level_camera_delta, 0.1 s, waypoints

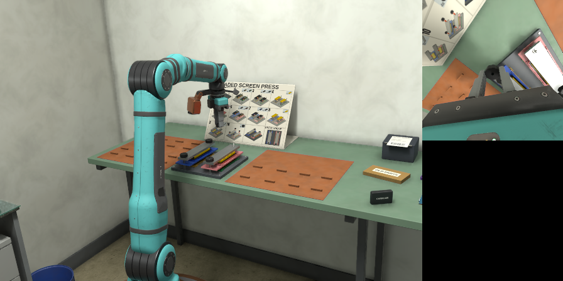R -2 550 1876, -1 100 0, 43 1 -90, 30. Base. Camera 683, -2 32 95, 100 7 0

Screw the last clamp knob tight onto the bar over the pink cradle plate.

R527503449499477499495 B500499500
